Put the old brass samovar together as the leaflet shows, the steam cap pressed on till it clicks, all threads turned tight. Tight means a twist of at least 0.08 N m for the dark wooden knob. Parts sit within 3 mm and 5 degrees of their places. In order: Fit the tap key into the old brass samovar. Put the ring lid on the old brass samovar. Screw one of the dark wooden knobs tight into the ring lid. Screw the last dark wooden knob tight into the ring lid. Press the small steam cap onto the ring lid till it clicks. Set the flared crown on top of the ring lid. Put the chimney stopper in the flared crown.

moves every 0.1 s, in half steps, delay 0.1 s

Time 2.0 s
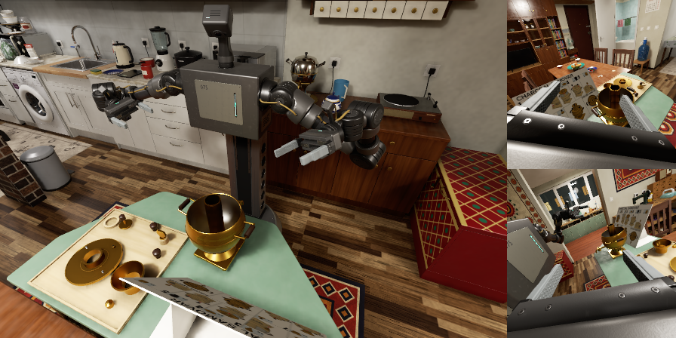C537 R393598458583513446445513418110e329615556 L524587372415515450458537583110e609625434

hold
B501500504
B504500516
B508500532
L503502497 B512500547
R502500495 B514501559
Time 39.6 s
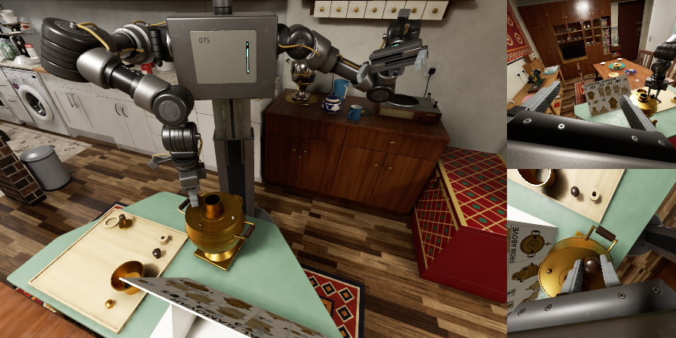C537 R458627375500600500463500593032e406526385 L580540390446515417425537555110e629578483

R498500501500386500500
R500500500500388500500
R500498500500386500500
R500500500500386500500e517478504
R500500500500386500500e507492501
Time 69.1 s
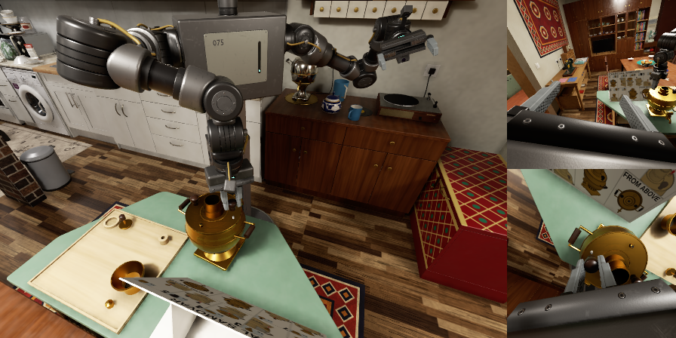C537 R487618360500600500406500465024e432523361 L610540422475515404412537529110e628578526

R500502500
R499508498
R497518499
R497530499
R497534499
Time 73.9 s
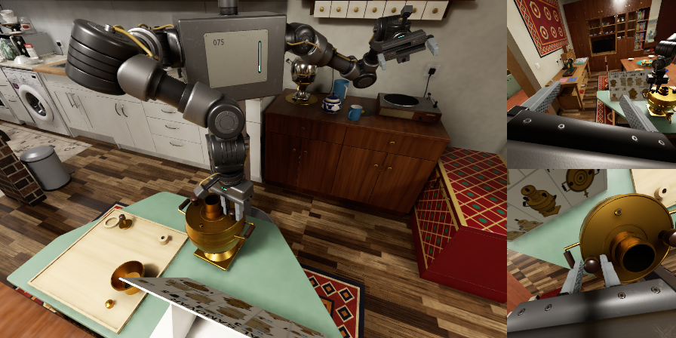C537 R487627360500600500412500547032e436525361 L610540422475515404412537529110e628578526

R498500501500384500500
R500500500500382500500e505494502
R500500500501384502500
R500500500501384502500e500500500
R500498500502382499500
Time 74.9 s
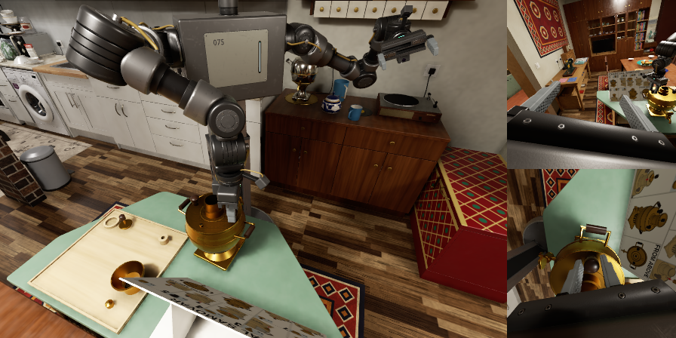C537 R487627360499600500501500400032e438521362 L610540422475515404412537529110e628578526

R500500500500382500500
R500500500500384500500e500502500
R500500500500382500500
R498500501500386500500
R499498498500412500500
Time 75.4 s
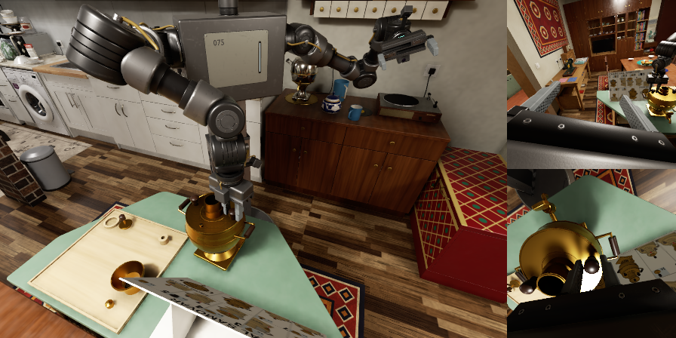C537 R487627360500600500587500451032e438521362 L610540422475515404412537529110e628578526

R500500500501442502500
R500500500500472500500
R500500500500490500500
hold
R500500500500500500491
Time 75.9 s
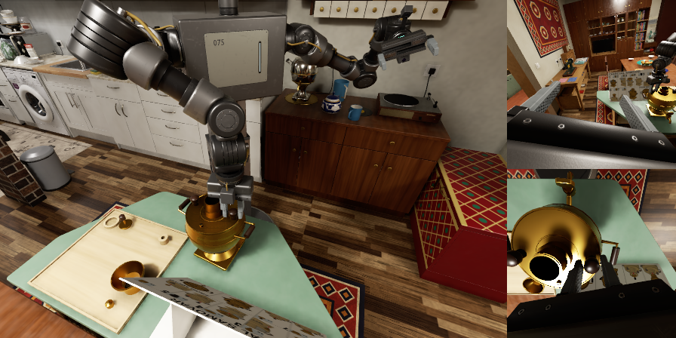C537 R487627360499600500599501485032e440518363 L610540422475515404412537529110e628578526

hold
hold
hold
R500500500500500500497
hold
R500500500500508500500
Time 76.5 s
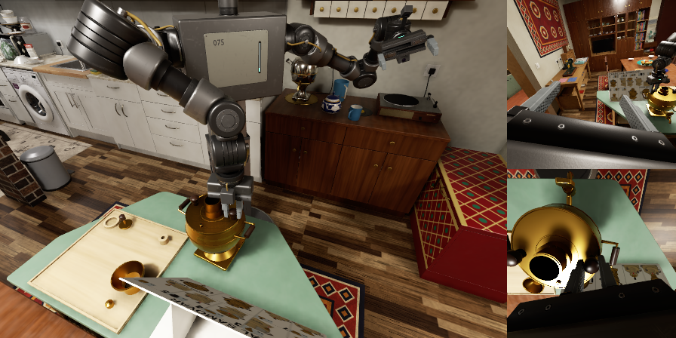C537 R487627360499600500599501486025e440518363 L610540422475515404412537529110e628578526

R500500500500544500500
R500500500500586500500
R500498500500606500500
R498498501500612500500
R498500501500612500500
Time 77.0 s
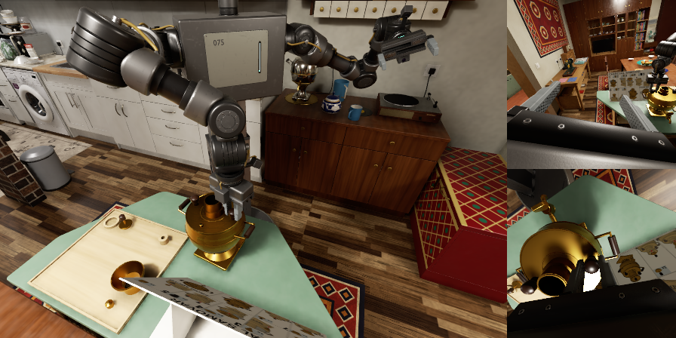C537 R487627360499600500574501433025e438521362 L610540422475515404412537529110e628578526

R498500501498612501500
R500498500498612501500e489516496
R500500500498612501500
R500500500500612500500
R500500500499610498500
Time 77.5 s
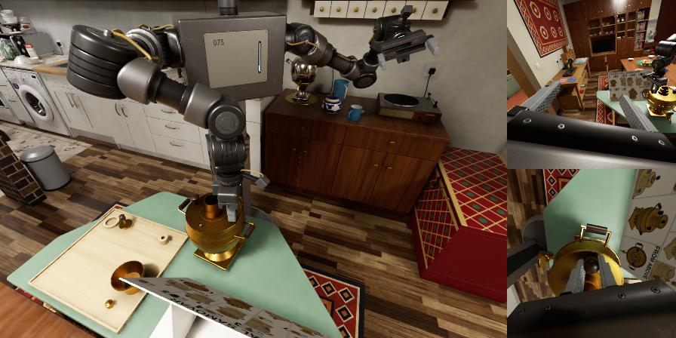C537 R487627360499600500484500401025e435527360 L610540422475515404412537529110e628578526

R500498500497612499500e490512498
R500498500498612501500
R501500502498612501500
R501500502500612500500
R500500500500612500500e497506499
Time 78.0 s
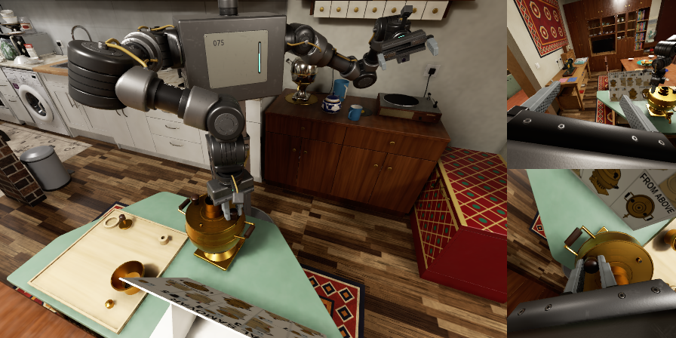C537 R487627360500600500409500459025e433532360 L610540422475515404412537529110e628578526

R497500499500612500500e503494501
R500498500498612501500
R499498503498612501500e503496501
R500498500500612500500
R500498500500612500500e500500500
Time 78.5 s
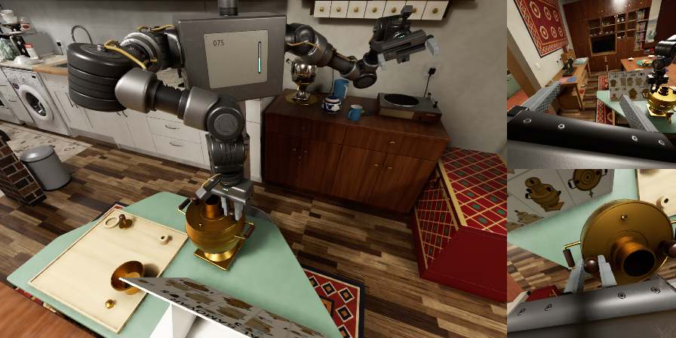C537 R487627360500600500416500555025e432533360 L610541422475515404412537529110e628578526

R500500500500612500500e507494501
R499500503500610500500
R498498501500612500500e498506501
R500498500500612500500e503496501
R500498500500610500500
